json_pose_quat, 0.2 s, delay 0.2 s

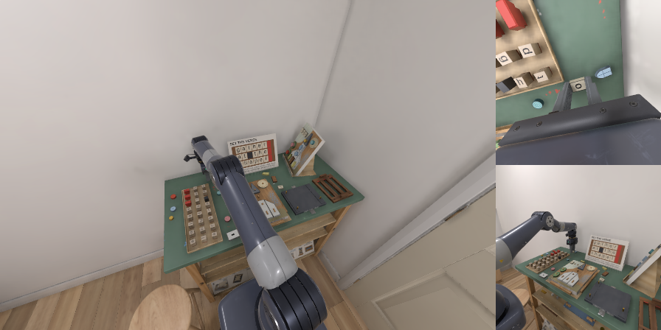R 727 104 37, 0 0 -100, 100 1 0, 27. Base. Camera 22 125 702, 71 -27 -65, -35 -94 0
{"arm": {"position": [0.727, 0.104, 0.037], "rotation": [0.001, 0.705, 0.710, 0.000], "gripper": 0.027}, "base": [0.000, 0.000, 0.000]}

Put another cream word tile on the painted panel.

{"arm": {"position": [0.710, 0.090, 0.065], "rotation": [-0.002, 0.767, 0.641, -0.002], "gripper": 0.000}}
